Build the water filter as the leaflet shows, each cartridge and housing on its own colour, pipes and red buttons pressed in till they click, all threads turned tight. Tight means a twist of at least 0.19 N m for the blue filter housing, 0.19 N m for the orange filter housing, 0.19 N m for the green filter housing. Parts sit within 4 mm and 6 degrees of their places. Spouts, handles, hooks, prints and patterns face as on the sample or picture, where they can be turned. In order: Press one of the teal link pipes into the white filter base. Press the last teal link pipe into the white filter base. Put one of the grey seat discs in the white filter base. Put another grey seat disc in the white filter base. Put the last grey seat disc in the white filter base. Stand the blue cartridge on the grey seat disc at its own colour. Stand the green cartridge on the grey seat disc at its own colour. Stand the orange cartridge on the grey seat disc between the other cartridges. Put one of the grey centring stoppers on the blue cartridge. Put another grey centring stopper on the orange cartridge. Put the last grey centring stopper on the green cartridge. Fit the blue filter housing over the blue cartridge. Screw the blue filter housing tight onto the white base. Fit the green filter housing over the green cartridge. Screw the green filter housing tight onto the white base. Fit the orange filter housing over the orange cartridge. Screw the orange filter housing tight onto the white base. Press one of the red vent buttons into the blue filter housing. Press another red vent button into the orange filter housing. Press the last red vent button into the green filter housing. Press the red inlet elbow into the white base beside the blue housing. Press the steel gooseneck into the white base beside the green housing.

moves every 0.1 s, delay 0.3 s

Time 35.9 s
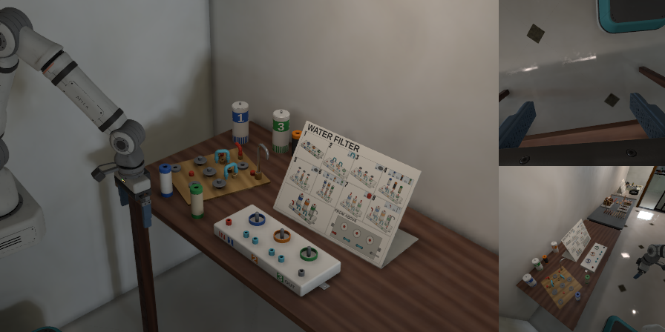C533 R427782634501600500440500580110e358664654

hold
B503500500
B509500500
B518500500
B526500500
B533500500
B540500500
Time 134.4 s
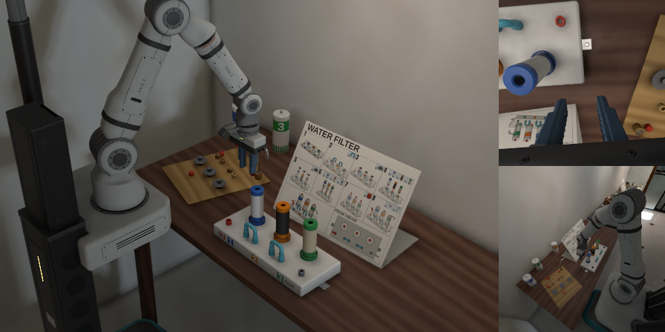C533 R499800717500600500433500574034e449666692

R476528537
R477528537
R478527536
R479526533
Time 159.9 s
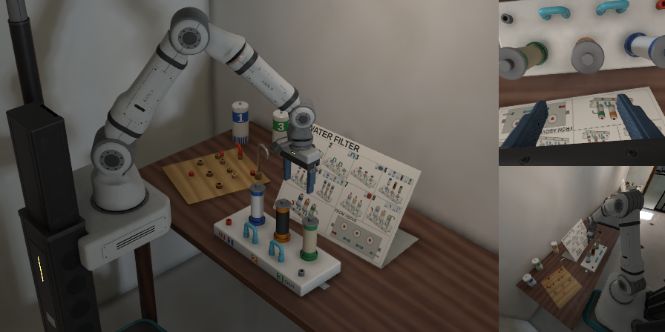C533 R535791683500600500433501575080e464673677

R485500552
R485500552
R485500552500500500500
R485500552
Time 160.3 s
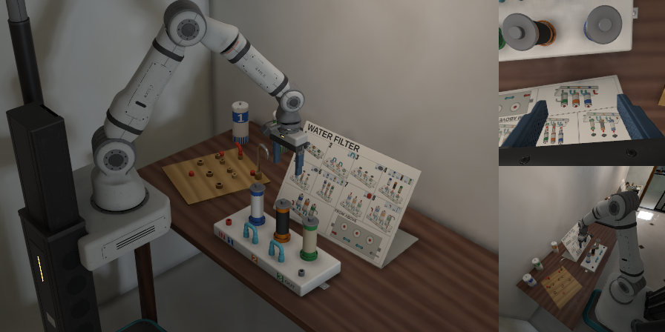C533 R528790706500600500433500575080e460671687

R485500552
R486499552
R486500552
R485500552
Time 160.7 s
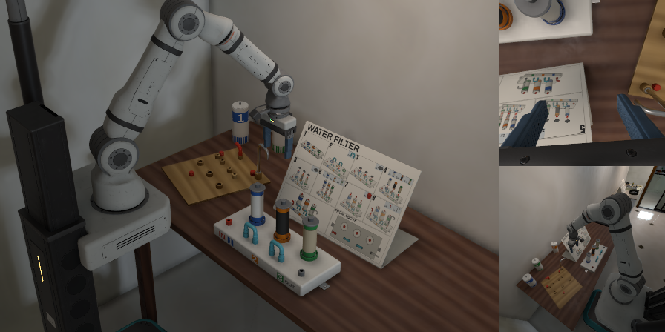C533 R522791729500600499433501575080e458672697

R485500552
R485500552
R485500552
R485500552
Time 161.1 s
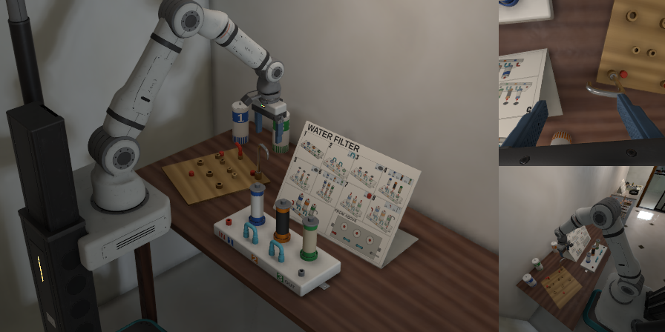C533 R515790752500600500433501575080e456674708

R485500552
R485500552
R486500552
R486500552
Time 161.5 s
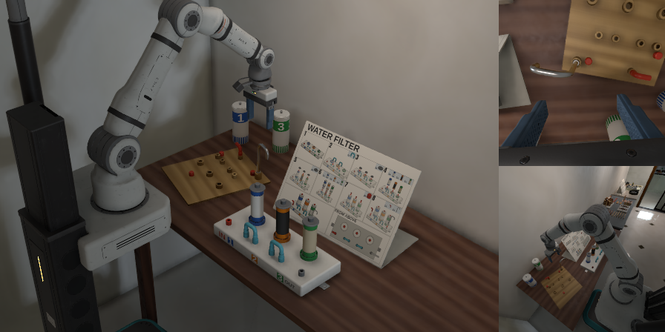C533 R509791775500600500433500575080e454679719

R485500552
R485500552
R485501552
R485503552
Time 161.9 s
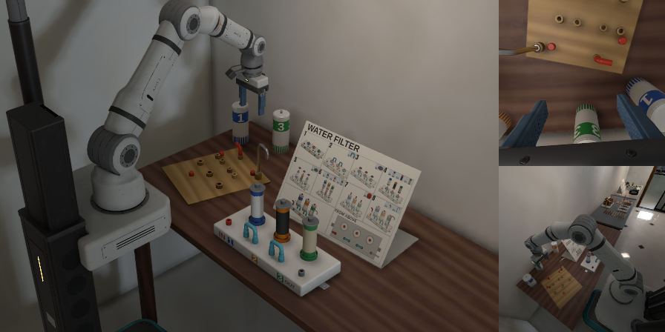C533 R503791798500600500433500575080e453687731

R486507550
R487510546
R490512536
R493511524
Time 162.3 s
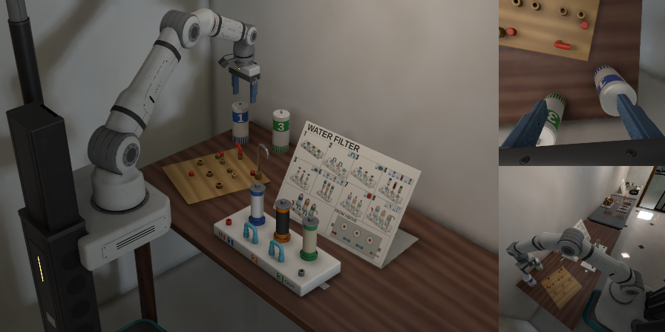C533 R496791821500600500433500574080e451699744

R497506512
hold
R500499500
hold
